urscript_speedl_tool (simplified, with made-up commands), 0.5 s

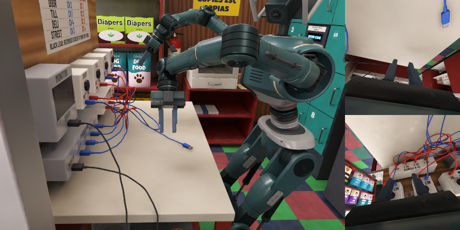R -135 208 1118, -57 82 -3, 5 0 -100, 50. L -1 340 700, 4 82 -56, 100 0 7, 29. Base. Camera 456, 1 38 92, 100 -4 0

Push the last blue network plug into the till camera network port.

right: speedl(in_tool([0.000, 0.000, 0.000, 0.00, 0.00, 0.00]), a=5)
right: rq_move(140)
left: speedl(in_tool([0.152, 0.117, -0.014, -0.67, 0.01, -0.98]), a=5)
left: rq_move(188)
set_base([0.000, 0.000, 0.000])
